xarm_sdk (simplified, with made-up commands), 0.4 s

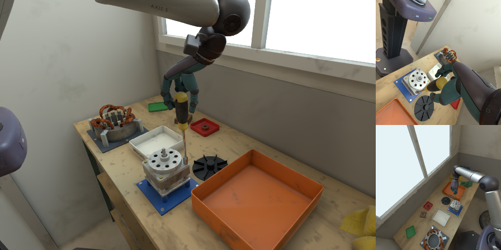R 507 -250 1123, 0 0 -100, -36 93 0, 44, tips 15 17 125, 24 76 125, 6 76 125, -10 41 66, -21 39 60. Base. Camera 221 -652 1360, 51 69 -51, 78 -62 -5
arm.set_servo_cartesian([506.9, -249.6, 1123.2, -179.8, 0.2, -158.8])
arm.set_gripper_position(390)
arm.move_thumb(15.2, 17.3, 124.7)
arm.move_index(24.0, 76.4, 125.2)
arm.move_middle(6.3, 76.3, 125.4)
arm.move_ring(-10.3, 40.6, 66.3)
arm.move_little(-21.2, 38.8, 59.6)
base.move(0.0, 0.0, 0.0)

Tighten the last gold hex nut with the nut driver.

arm.set_servo_cartesian([507.4, -248.3, 1122.8, -179.9, 0.1, -158.7])
arm.set_gripper_position(333)
arm.move_thumb(15.2, 23.3, 124.8)
arm.move_index(24.0, 71.4, 125.2)
arm.move_middle(6.3, 71.3, 125.4)
arm.move_ring(-10.3, 40.7, 66.3)
arm.move_little(-21.5, 38.7, 59.7)
